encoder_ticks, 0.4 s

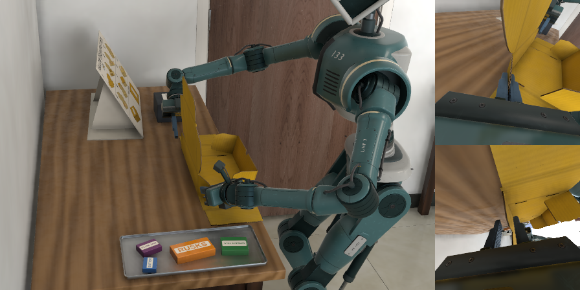R joints 62 33 -68 53 119 -77 -91, 553 -151 66, -12 76 -63, -99 -14 1, 26. L joints 28 57 -56 98 -54 22 -75, 484 166 42, 48 -78 -40, -85 -53 2, 2. Torso joints 401. Base. Camera 577 1699 976, -7 -89 -46, -100 6 4
2750,2421,1275,2652,3406,1170,1010,26,2364,2699,1411,3162,1431,2301,1194,2,401,0,0,2048

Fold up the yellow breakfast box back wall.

2692,2547,1224,2942,3304,1506,1353,26,2377,2694,1388,3152,1410,2296,1209,0,401,0,0,2048
